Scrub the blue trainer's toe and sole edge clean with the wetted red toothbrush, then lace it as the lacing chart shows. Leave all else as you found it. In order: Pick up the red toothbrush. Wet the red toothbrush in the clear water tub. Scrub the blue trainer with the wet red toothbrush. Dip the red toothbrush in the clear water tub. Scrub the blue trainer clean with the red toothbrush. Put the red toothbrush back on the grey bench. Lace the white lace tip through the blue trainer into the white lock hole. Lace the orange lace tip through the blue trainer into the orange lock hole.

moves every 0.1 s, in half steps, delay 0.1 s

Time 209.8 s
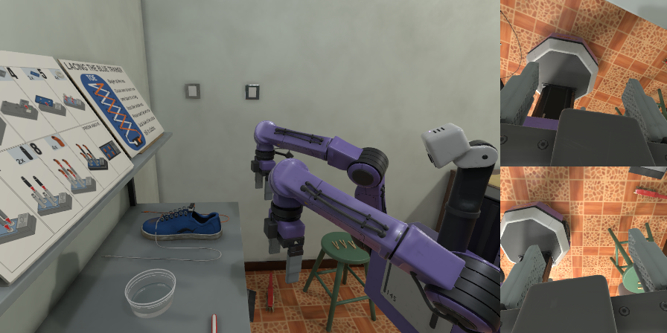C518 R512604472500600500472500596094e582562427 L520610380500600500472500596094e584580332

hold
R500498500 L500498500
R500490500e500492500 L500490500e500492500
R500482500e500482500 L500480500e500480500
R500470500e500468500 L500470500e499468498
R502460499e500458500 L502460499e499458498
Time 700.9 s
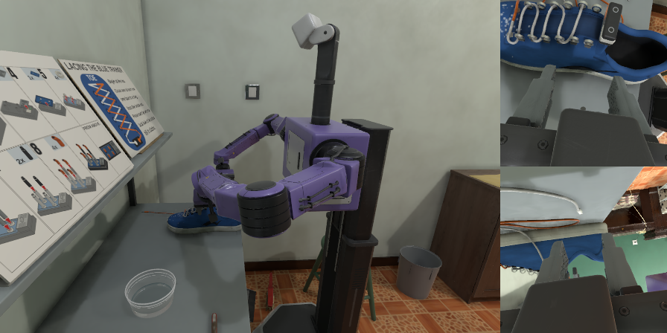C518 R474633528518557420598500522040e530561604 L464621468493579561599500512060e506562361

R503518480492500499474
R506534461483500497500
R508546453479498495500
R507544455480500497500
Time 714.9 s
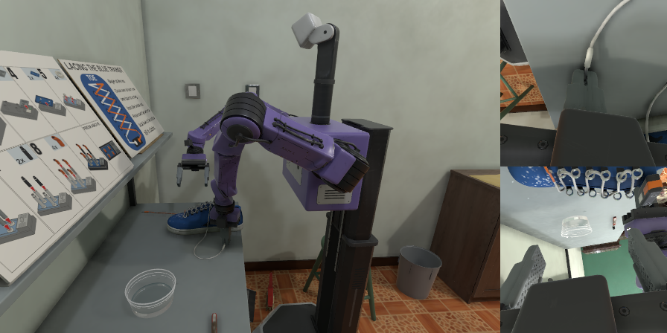C518 R445605489506565424600500507094e498534582 L480645455502600506402501519002e495526401

hold
hold
hold
hold
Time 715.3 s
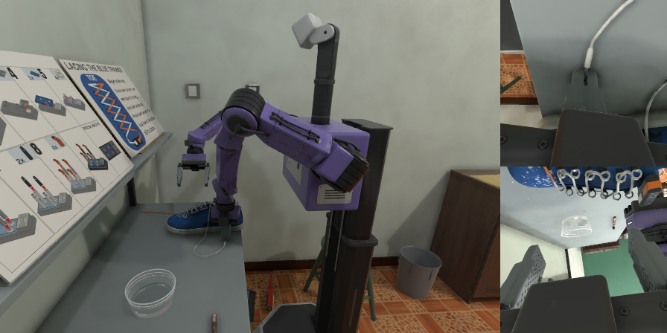C518 R445605489506564424600500507094e498534582 L479646461501600507401500510002e495524409

hold
hold
hold
L500502500500500500512
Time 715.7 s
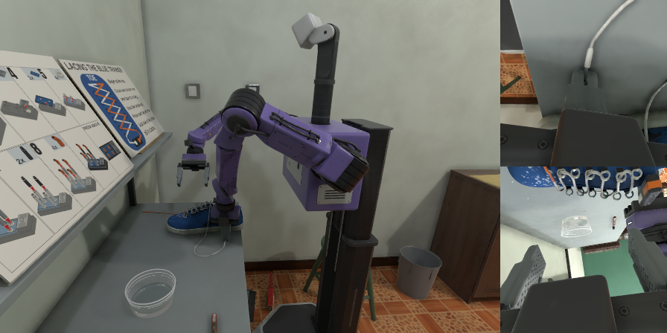C518 R445605489506564424600500507094e498534582 L479646461501600507401500511002e495524409

Le501496509
hold
hold
L500486497502500499526e506486495
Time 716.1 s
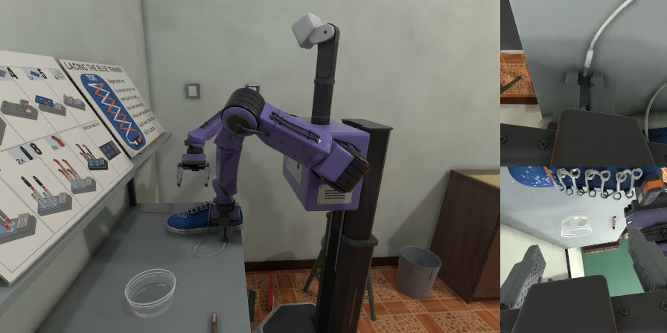C518 R445605489506564424600500507094e498534582 L479647461501600507401500510014e495524410

L500464490504500499500e517470483
L499454481519500499500e523466446
L497460472539500496500e523490388
L497472465557500494500
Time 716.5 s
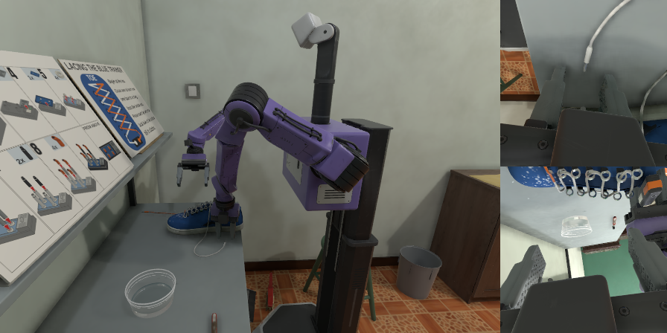C518 R445605489506564424600500507094e498534582 L479642460501600510401500511040e497520408

L496478461567500491500
R498500497500500500500 L497482458572500490500
L496482456575500491500
L495480455574500494500
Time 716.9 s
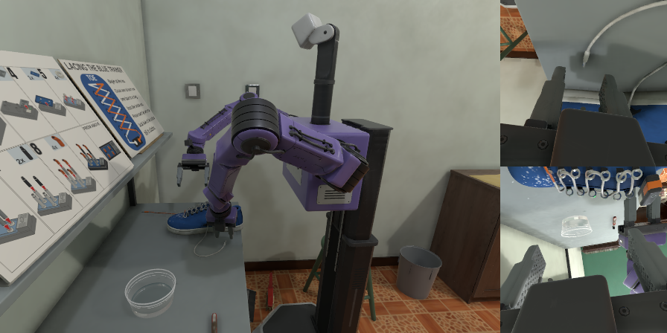C518 R444605489506564424600500507094e498534582 L479638454505589544401501511040e503531375

L495478452574498494500
L495480455560498494500
L496488471539498496500
R501500502
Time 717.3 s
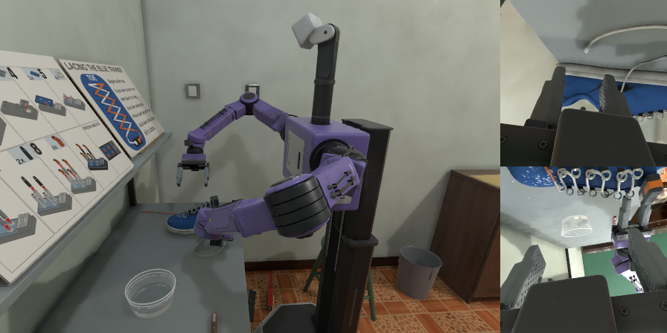C518 R444605489505564424600500507094e498534582 L478634446508564577401500510040e521557349

hold
hold
hold
L503518518509502499474
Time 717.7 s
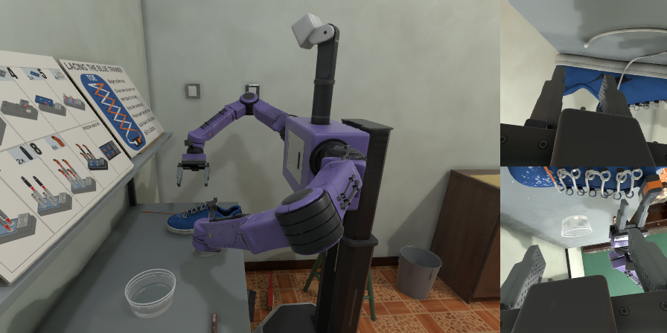C518 R445605489506564424600500507094e498534582 L478633445508557582400500510040e524560347

L504534536518502497500
L505544548522502496500
L505542545520502498500e482562520
L504534534
